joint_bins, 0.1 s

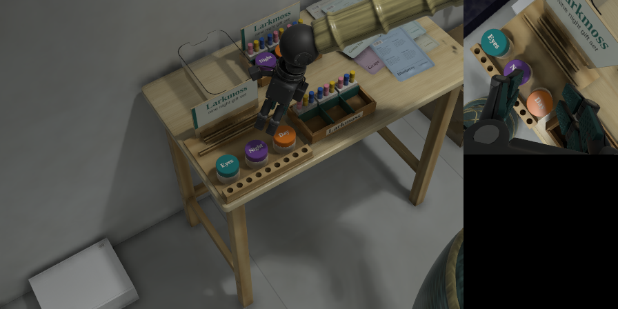R joints 117 14 62 100 -65 -52 28, 708 162 116, 7 26 -96, 72 -68 -13, 63. Torso joints 441. Camera -190 521 1324, 56 -16 -81, -35 -93 -6

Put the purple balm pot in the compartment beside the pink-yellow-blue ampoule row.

130 122 126 126 131 125 143 144 129
